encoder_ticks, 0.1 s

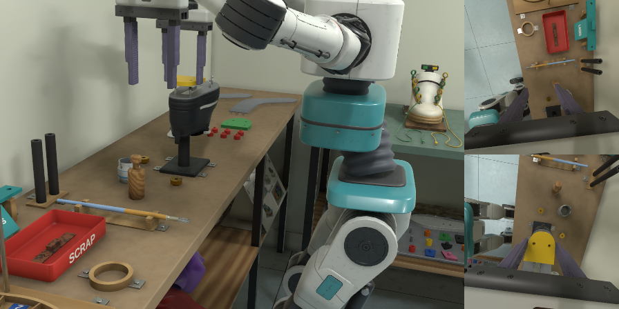R joints 109 -4 -89 71 -72 95 -15, 432 88 247, 0 0 -100, 100 1 0, 72. L joints 120 69 -93 104 108 -111 -52, 392 362 291, 0 0 -100, 100 -1 0, 70. Torso joints 346. Base. Camera -19 1282 485, 24 -91 -32, -96 -27 4
3290,1998,1030,2851,1233,3130,1879,72,3419,2828,986,3237,3275,784,1460,70,346,0,0,2048

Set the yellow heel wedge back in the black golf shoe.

3292,1992,1028,2845,1233,3135,1878,66,3419,2828,986,3237,3275,785,1460,70,346,0,0,2048
